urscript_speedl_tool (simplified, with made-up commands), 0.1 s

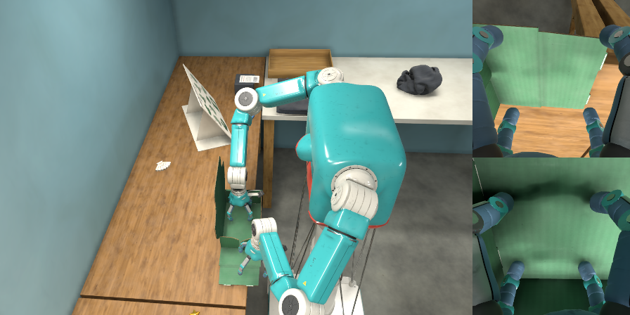R -30 1266 1059, 3 100 1, -74 3 -67, 90, tips 0 -51 123, 52 0 123, 0 52 123, -52 0 123. L 13 1222 786, -18 98 6, 68 17 -72, 109, tips 0 61 124, 61 0 123, 0 -61 123, -61 0 124. Base. Camera 2102, -3 67 74, 100 4 0

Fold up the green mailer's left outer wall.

right: speedl(in_tool([0.000, 0.000, 0.000, 0.00, 0.00, 0.00]), a=5)
right: rq_move(65)
right: set_thumb([0.000, 0.000, 0.000])
right: set_index([0.000, 0.000, 0.000])
right: set_middle([0.000, 0.000, 0.000])
right: set_ring([0.000, 0.000, 0.000])
left: speedl(in_tool([0.122, 0.159, -0.032, 0.90, -0.43, -0.08]), a=5)
left: rq_move(61)
left: set_thumb([0.000, -0.018, 0.003])
left: set_index([-0.010, 0.000, 0.004])
left: set_middle([0.000, 0.000, 0.000])
left: set_ring([0.033, 0.000, 0.003])
set_base([0.000, 0.000, 0.00])
